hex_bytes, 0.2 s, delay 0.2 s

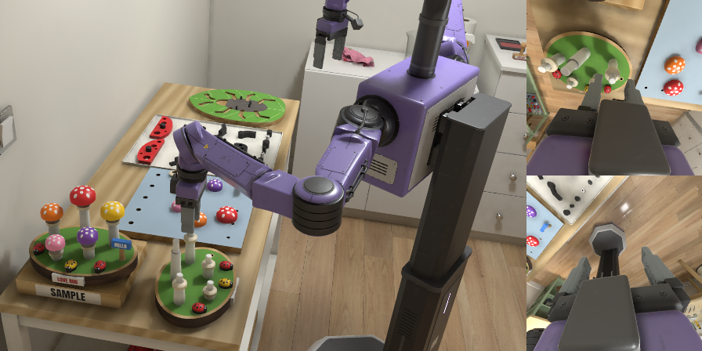R 242 624 1704, 0 100 0, 62 0 79, 94. L -101 836 1147, -1 100 0, 15 0 99, 42. Camera 983, 4 52 85, 100 -8 0

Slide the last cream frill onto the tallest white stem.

8008008008008008000008CAA2584C8008008008DF
